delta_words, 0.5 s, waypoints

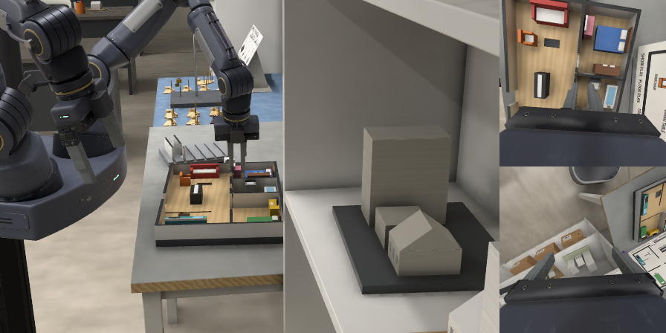R -253 370 1118, 23 96 15, 24 -21 95, 110. L -44 585 1723, -1 97 24, 100 0 6, 18. Base. Camera 709, -1 33 94, 100 2 0

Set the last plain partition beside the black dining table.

R right 0 tipaway 0 L left 105 down 1 away 177 tipnear 7 ccw 7 tipright 1 B500500500
